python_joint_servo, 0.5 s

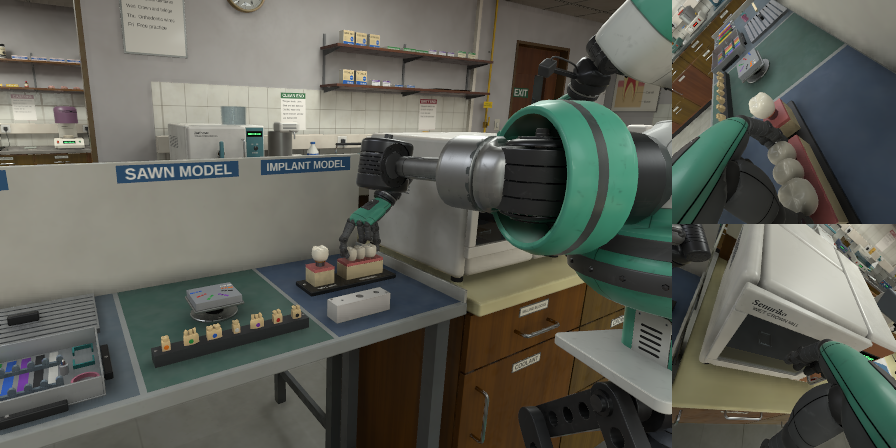R joints 118 35 -76 120 -97 101 -96, 392 -31 333, 0 0 -100, 100 0 0, 96, tips 15 -12 123, 21 106 124, 4 106 125, -13 107 122, -28 104 102. L joints 93 32 -99 60 70 -109 139, 572 334 78, 0 0 -100, 40 -92 0, 83, tips 15 2 125, 23 -96 126, 6 -95 125, -10 -42 56, -22 -42 50. Torso joints 277. Base. Camera -468 551 411, 96 -14 -24, -14 -99 2
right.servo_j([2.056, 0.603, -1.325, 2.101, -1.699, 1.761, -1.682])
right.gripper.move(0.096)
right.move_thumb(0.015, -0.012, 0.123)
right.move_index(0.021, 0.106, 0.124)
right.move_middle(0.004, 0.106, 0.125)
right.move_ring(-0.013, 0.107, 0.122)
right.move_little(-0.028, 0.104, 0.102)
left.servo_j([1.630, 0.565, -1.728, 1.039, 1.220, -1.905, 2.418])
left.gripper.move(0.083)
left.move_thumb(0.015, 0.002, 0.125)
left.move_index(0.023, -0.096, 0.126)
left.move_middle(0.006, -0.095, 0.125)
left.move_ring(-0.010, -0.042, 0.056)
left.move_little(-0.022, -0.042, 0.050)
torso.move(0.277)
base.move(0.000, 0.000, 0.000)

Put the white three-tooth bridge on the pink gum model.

left.servo_j([1.651, 0.577, -1.717, 1.057, 1.221, -1.931, 2.413])
left.gripper.move(0.095)
left.move_thumb(0.015, 0.010, 0.123)
left.move_index(0.024, -0.103, 0.125)
left.move_middle(0.006, -0.104, 0.125)
left.move_ring(-0.010, -0.042, 0.059)
left.move_little(-0.022, -0.041, 0.053)
